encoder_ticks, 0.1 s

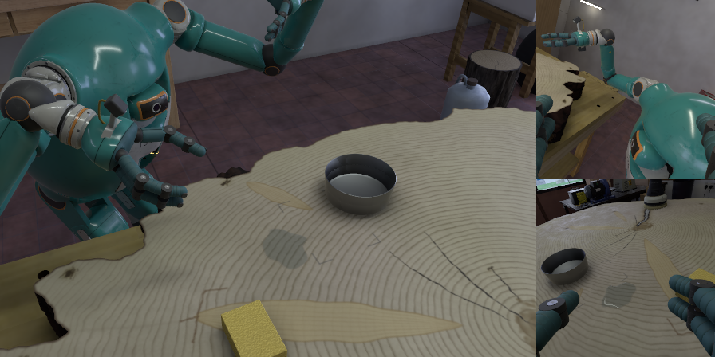R joints 22 71 48 135 -105 79 -59, 461 -372 1154, 90 19 -39, 17 -98 -8, 83, tips 0 -52 146, 12 47 147, -12 47 147. L joints 67 42 11 108 -42 89 -98, 357 122 1212, -40 -91 -7, -87 36 34, 126, tips 0 75 145, 12 -74 147, -12 -74 147. Torso joints 420. Camera 769 -840 1583, -28 73 -63, 93 36 0
2299,2855,2599,3579,849,2944,1371,83,0,-52,146,12,47,147,-12,47,147,2806,2529,2174,3281,1567,3057,934,126,0,75,145,12,-74,147,-12,-74,147,420

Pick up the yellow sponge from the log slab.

2303,2900,2504,3553,756,2944,1466,83,0,-53,145,12,51,147,-12,51,147,2806,2529,2174,3281,1568,3057,934,126,0,75,145,12,-74,147,-12,-74,147,420
